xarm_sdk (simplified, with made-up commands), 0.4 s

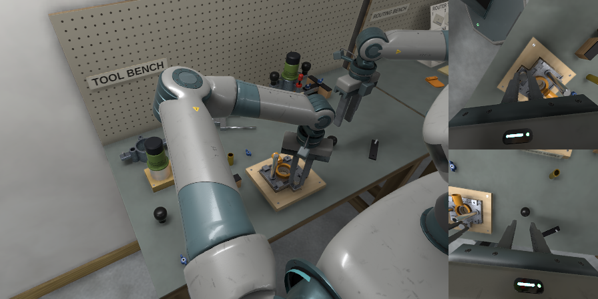R 493 -394 149, 0 0 -100, 0 -100 0, 37. L 419 -161 61, 0 0 -100, 71 71 0, 22. Base. Camera 38 309 761, 61 -34 -71, -49 -87 0
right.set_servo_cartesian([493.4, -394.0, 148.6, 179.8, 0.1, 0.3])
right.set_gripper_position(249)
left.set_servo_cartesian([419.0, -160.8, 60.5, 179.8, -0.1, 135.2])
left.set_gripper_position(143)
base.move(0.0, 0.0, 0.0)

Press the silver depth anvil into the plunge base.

right.set_servo_cartesian([493.5, -393.8, 148.6, 179.8, 0.1, 0.3])
left.set_servo_cartesian([417.3, -160.3, 49.7, 180.5, 0.0, 134.7])
left.set_gripper_position(0)
base.move(0.0, -0.1, 0.0)
